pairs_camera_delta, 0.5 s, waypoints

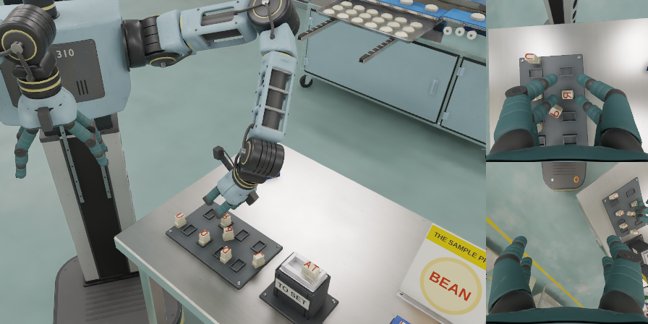R -306 -6 788, -2 77 63, 97 -15 21, 112, tips 19 -66 131, 19 66 131, -19 66 131, -19 -66 131. L -46 94 1054, -37 46 80, 71 -42 57, 26, tips 19 21 131, 19 -21 131, -19 -22 131, -19 21 131. Base. Camera 813, 2 -78 -63

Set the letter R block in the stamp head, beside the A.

R: position x=+0 y=+0 z=+0 rotation rx=+0.0 ry=+0.0 rz=-0.1 | L: position x=-3 y=+3 z=+6 rotation rx=+1.5 ry=-1.5 rz=-1.8 grip=-1 index index_x=+0 index_y=+0 index_z=+0 middle middle_x=+0 middle_y=-1 middle_z=+0 ring ring_x=+0 ring_y=+0 ring_z=+0 | base forward=+0 left=+0 turn_left=+0.0
